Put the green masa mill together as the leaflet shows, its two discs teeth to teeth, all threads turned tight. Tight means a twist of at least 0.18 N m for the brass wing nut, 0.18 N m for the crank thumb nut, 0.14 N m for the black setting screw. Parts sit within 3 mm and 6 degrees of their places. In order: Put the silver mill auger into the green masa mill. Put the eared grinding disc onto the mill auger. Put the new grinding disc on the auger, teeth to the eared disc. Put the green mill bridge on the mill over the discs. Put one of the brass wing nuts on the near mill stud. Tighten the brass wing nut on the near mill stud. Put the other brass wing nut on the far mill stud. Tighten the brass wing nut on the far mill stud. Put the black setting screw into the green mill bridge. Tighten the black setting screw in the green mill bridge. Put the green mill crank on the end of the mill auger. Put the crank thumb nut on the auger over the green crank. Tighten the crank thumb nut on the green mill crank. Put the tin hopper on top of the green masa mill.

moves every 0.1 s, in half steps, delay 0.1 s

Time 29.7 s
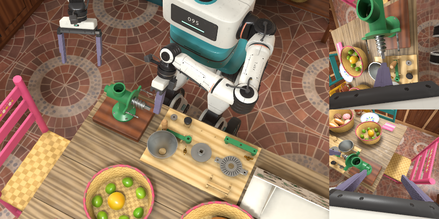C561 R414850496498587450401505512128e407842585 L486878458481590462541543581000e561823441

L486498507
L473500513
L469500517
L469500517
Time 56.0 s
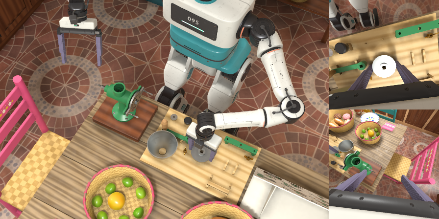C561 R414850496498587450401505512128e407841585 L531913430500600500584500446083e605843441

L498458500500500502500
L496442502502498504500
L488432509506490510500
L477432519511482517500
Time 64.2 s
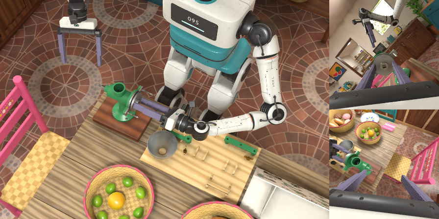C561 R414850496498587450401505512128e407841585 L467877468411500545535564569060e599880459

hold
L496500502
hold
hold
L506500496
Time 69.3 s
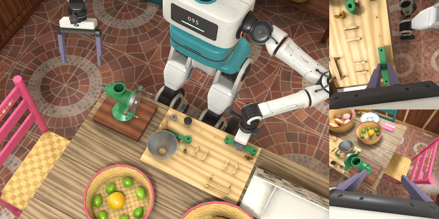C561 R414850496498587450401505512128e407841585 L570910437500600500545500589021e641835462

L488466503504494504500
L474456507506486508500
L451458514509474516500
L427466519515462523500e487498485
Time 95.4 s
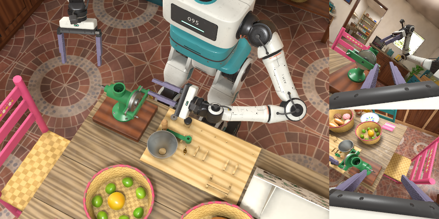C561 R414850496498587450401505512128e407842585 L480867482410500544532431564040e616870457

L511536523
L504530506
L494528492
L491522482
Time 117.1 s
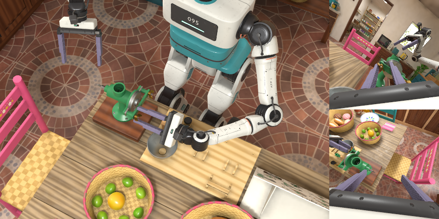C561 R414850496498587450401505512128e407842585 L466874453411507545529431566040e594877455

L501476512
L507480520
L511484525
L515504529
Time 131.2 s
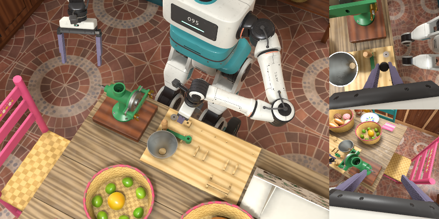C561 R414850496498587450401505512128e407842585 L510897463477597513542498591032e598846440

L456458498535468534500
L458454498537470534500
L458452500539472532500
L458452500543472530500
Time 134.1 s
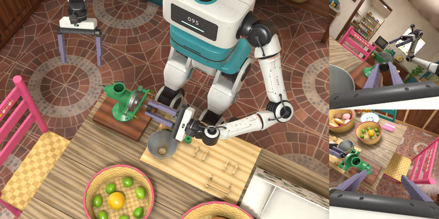C561 R414850496498587450401505512128e407842585 L477877463411500545530425559032e606881462

hold
L498500502
L494500502
hold
L498500500
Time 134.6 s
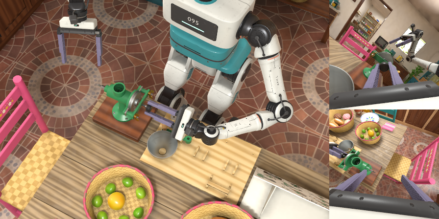C561 R414850496498587450401505512128e407842585 L476877463411500545530425559032e606881462

hold
hold
L498500502
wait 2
L500498500
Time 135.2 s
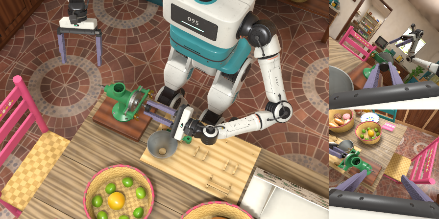C561 R414850496498587450401505512128e407842585 L476877464411500545530425559032e605881462

hold
L498500500
L498502500
hold
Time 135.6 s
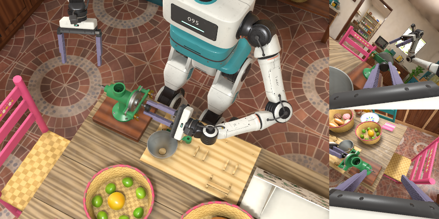C561 R414850496498587450401505512128e407842585 L475877464411500545530425559032e605881462

L500502502
L500500502
hold
L498500500
L496500502
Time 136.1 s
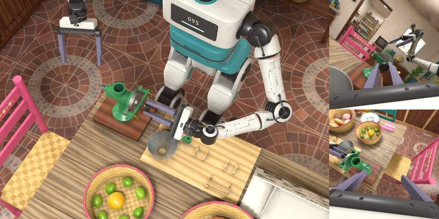C561 R414850496498587450401505512128e407842585 L475877464411500545530425559032e605881462

L496500502
L498500502
hold
hold
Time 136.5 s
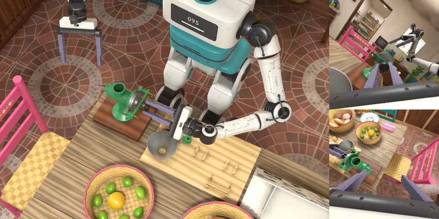C561 R414850496498587450401505512128e407842585 L475877464411500545530425559032e604881462

L496500502
L494500504
L492500504
L494500504
hold
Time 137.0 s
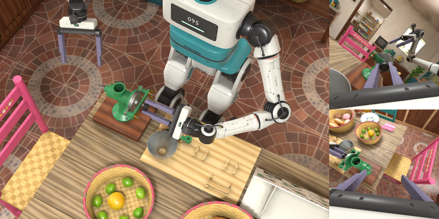C561 R414850496498587450401505512128e407842585 L474877464411500545530425559032e604881461

hold
L494500504459500522500
L494500504416500544500
L494500504402500552500
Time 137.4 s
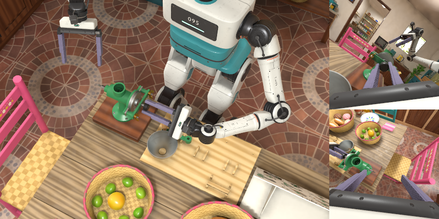C561 R415850496498587450401505512128e407842585 L474877464411500545535435568032e603882462

L494500504402500552500
L494500504402500552500
L494500504402500552500
L494500504402500552500
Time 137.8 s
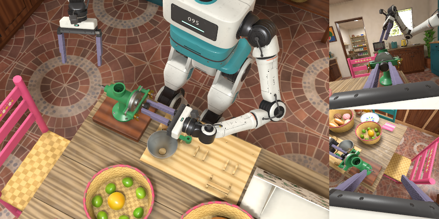C561 R415850496498587450401505512128e407842585 L474877464411500545545513588032e600888467

L494500504402500552510
L494500504400500552509
L494500504408500548500
L494500502443500529500
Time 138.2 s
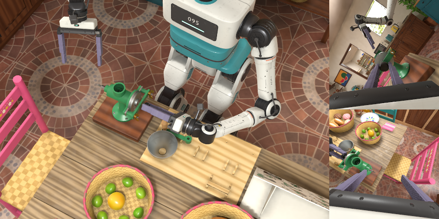C561 R415850496498587450401505512128e407842585 L474877465411500545526582551037e597892472

L498502500479500511500
hold
hold
hold
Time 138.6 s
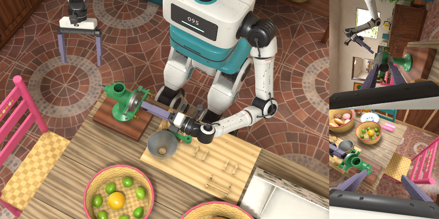C561 R414850496498587450401505512128e407842585 L473877465411500545514595527041e595893474

hold
L502500498500500498500
L500500500504500492500
L500500500539498476500
L500500500578498457500
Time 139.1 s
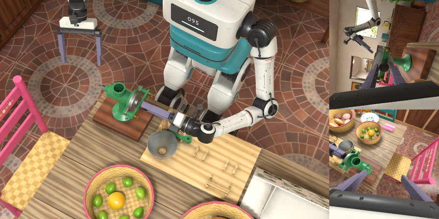C561 R414850496498587450401505512128e407842585 L473877465411502545518593533041e595893473

L500500500594498450500
L500498500598498450500e517478475
L502498500598498450500
L500500500598498450500
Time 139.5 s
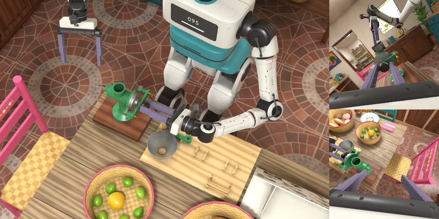C561 R414850496498587450401505512128e407842585 L473877465411502545543538582041e599889468

L500502500598498450500
L500500500598498450500
L500500500596498448500
L500500500596498448500
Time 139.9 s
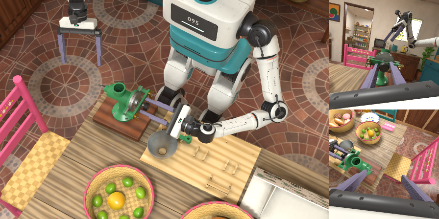C561 R414850496498587450401505512128e407842585 L473877465411502545540456580041e602884464

L500500500598498450500
L500500500598498450460
L500500500598498450500
L500500498584498456500
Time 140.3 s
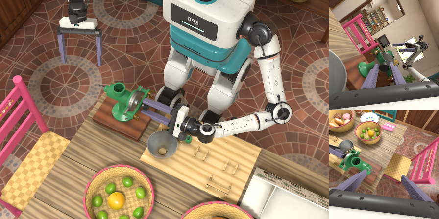C561 R414850496498587450401505512128e407842585 L473877465411502546511404525041e604879459

L502500500514500491500
L500500498441500529500
L500500500406502548500
L500500500400502550500
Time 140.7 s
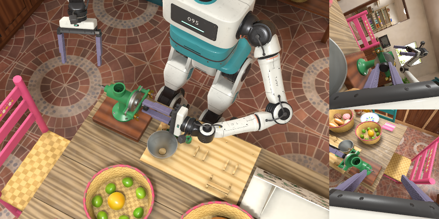C561 R414850496498587450401505512128e407842585 L473877465411502545514406530032e604878458

L500500500402502552500
L500500500404502552500
L500500500404502552500
L500500500402504550500
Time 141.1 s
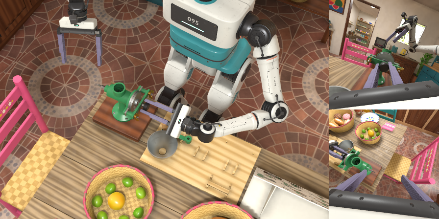C561 R414850496498587450401505512128e407842585 L473877465411502545541462583032e602883463

L500500500402504550500
L500500500404504552500
L500500500402504552500
L500500500402504550510
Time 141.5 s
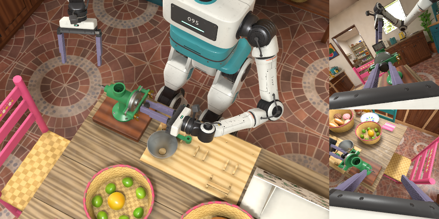C561 R414850496498587450401505512128e407842585 L473877465411502545541543580032e599889468

L500500500402504550509
L500500500408502546500
L500500500443502527500
L500500500480502509500
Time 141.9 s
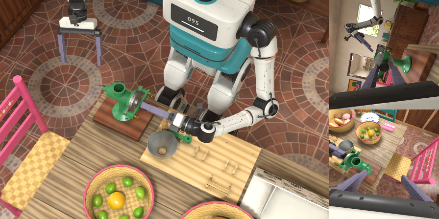C561 R414850496498587450401505512128e407842585 L473877465410502544517594530041e596892473

L500500500
hold
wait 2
L500500500541500478500
L500500500584498458500
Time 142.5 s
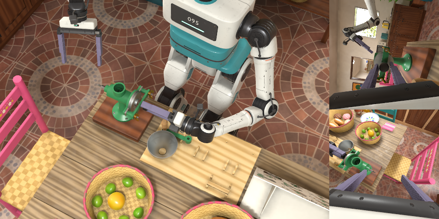C561 R414850496498587450401505512128e407842585 L473877465411502545516595527041e595893473

L500500500598498450500
L500500502598498450500
L500500500598498448500
L500498500598498450500
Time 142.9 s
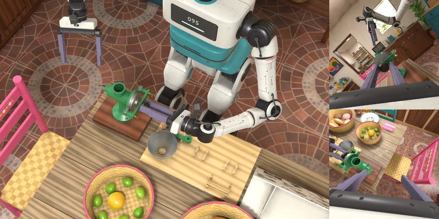C561 R414850496498587450401505512128e407842585 L473877465411502545541547578041e598889469

L500500498596498450500
L502500500596498450500
L502500500598498448500
L500500500598498448500
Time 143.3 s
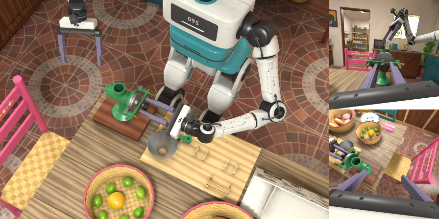C561 R414850496498587450401505512128e407842585 L473877465411502545542467584041e601885464

L500500500598498450500
L500500500598496450460
L500500498596498448500
L500500500584498456500e507468476
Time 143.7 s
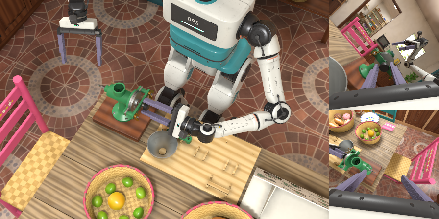C561 R414850496498587450401505512128e407842585 L473877465411502545516407534041e604879460

L500500500516500493500
L500500502441502531500
L500500502408502548500
L500500502402502552500
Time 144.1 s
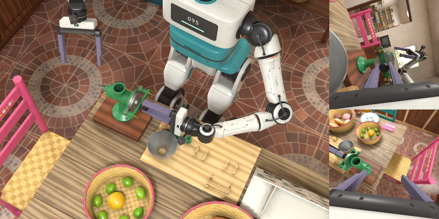C561 R414850496498587450401505512128e407842585 L473877465411502545509403521032e604877458

L500500502402502552500
L500500500402502550500
L500500500402504550500
L500500500402504550500
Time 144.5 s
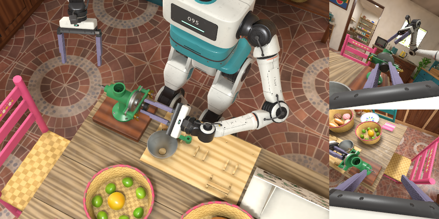C561 R414850496498587450401505512128e407842585 L473877465411502545538452579032e602883463

L500500500404504552500
L500500500404504552500
L500502500402504550500
L500502500402502550510
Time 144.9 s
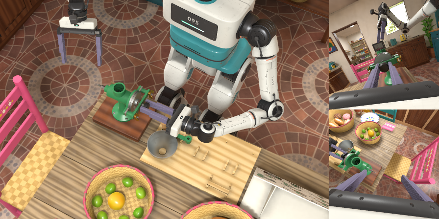C561 R414850496498587450401505512128e407842585 L473877465411502545543533584032e599889469

L500502500402502550509
L500500500408504546500
L498498500443504527500
L498500500480500509500
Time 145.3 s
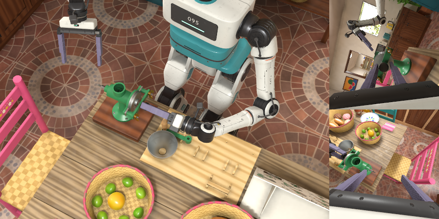C561 R414850496498587450401505512128e407842585 L473877465411502545519591535041e596892473

L500500500
hold
hold
hold
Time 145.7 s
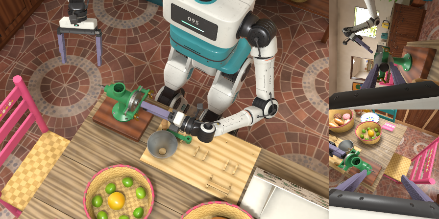C561 R414850496498587450401505512128e407842585 L473877465411502545516595527041e595893473

L500500500541500480500
L500500500582500458500
L500500500598498450500
L500500500598498450500
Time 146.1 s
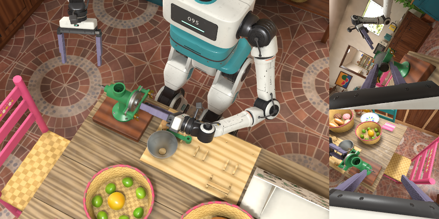C561 R414850496498587450401505512128e407842585 L473877465411502545533572561041e596891471

L500500500598498450500
L500500500598498448500
L500500500598498448500
L500500500598498450500
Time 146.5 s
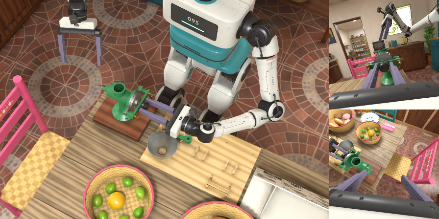C561 R414850496498587450401505512128e407842585 L473877465411502545545497589041e600887467

L500500500598498450500
L500500500596498450500
L502500500596498448500
L502498500598498448460
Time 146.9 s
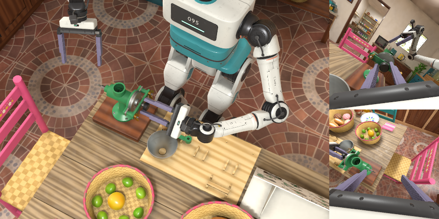C561 R414850496498587450401505512128e407842585 L473877465411502545528424558041e602882462

L500500500598498450500
L500500500584498458500
L500500500514500493500
L500500500441500529500
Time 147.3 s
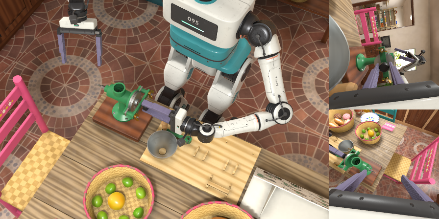C561 R414850496498587450401505512128e407842585 L473877465411501545499400501033e604877458

L500500500408502546500
L500500500402502550500
L500500500402502552500
L500500500402502552500
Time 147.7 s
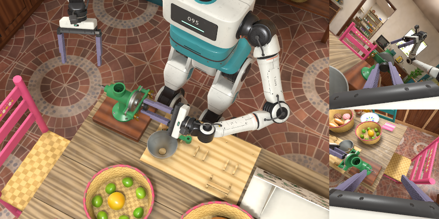C561 R414850496498587450401505512128e407842585 L473877465411502545530427562032e603881461

L500500500402502550500
L500500500402504550500
L500500500402504550500
L500500500402504552500
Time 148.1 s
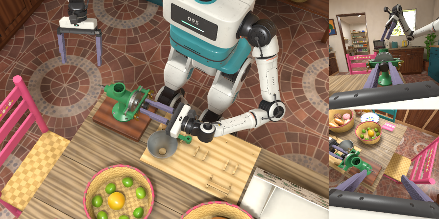C561 R414850496498587450401505512128e407842585 L473877465411503545545503589033e600887466

L500500500402504552500
L500500500402504550510
L500500500402504550508
L500500500410504546500
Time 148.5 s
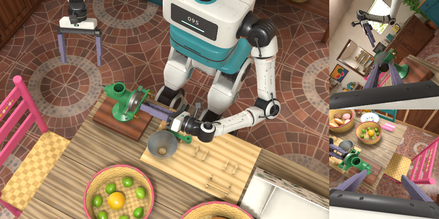C561 R414850496498587450401505512128e407842585 L473877465410502544530576557032e597891471

L500500500443502527500
L500500502480502509500
hold
hold
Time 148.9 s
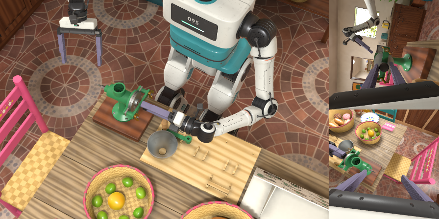C561 R414850496498587450401505512128e407842585 L473877465411502545515595527040e595893474

hold
hold
L500500500541498478500
L500500500582498458500
L500500500596498450500
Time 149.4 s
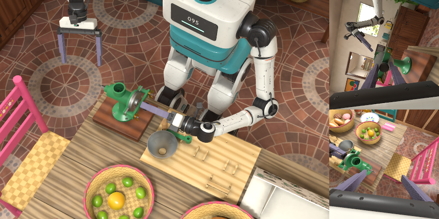C561 R414850496498587450401505512128e407842585 L473877465411502545525585546040e595892473

L500500498598498450500
L500500500598498450500
L500500500598498450500
L500500500598498448500
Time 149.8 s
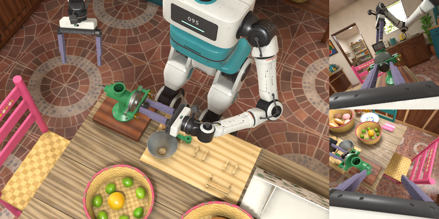C561 R414850496498587450401505512128e407842585 L472877465411502545545518588040e598889469

L500500500598498448500
L500500500598498450500
L500500500598498450500e515472475
L500500500596498450500
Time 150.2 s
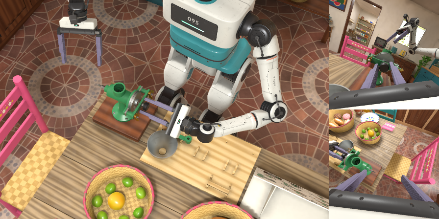C561 R414850496498587450401505512128e407842585 L472877465411502546535438571040e601884464

L500500498596498450460
L500500500598498448500
L500500500584498456500
L502500500514500493500
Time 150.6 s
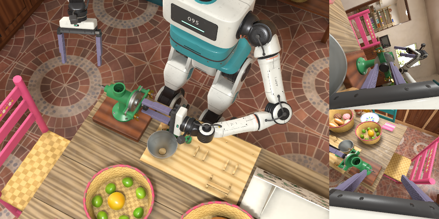C561 R414850496498587450401505512128e407842585 L472877465411502546502400508037e604878458

L500500500441500529500
L500500500408502548500
L500500500402502552500
L500500500402502550500
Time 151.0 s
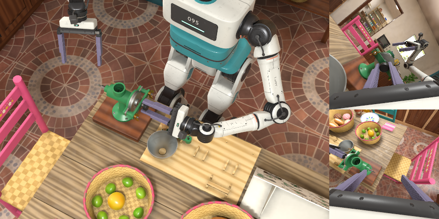C561 R414850496498587450401505512128e407842585 L472877465411502545522415547033e603880460

L500500500402502550500
L500500500402502552500
L500500500402504552500
L500500500402504550500
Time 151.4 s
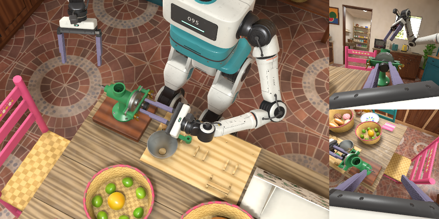C561 R414850496498587450401505512128e407842585 L472877465411502545544482588032e601885465

L500500500404504550500
L500500500404504550500
L500500500402504550510
L500500500402504550508
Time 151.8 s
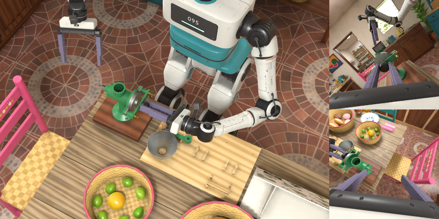C561 R414850496498587450401505512128e407842585 L472877465410502544536561571032e598890470

L500500500408504546500
L500500500443502529500
L500500500480502509500
L500500502496502500500
